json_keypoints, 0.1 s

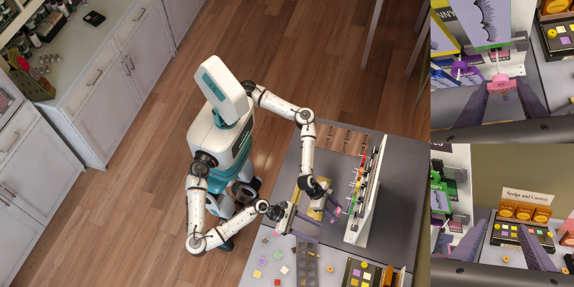R 588 -233 279, 91 11 -41, 13 -99 0, 63. L 629 -51 142, 60 7 -79, 11 -99 0, 51. Base. Camera 681 -841 1897, -35 42 -83, 87 47 -13
{"right": {"points": [479.1, -246.5, 328.1, 582.7, -191.8, 279.2, 593.1, -273.9, 279.5]}, "left": {"points": [556.7, -59.3, 236.9, 633.1, -86.3, 141.6, 625.3, -16.2, 141.6]}, "base": [0.0, 0.0, 0.000]}

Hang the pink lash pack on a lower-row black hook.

{"right": {"points": [479.1, -246.6, 328.1, 582.6, -191.9, 279.2, 593.1, -274.0, 279.6]}, "left": {"points": [558.5, -58.9, 235.9, 634.9, -84.5, 140.8, 627.4, -17.2, 140.7]}}
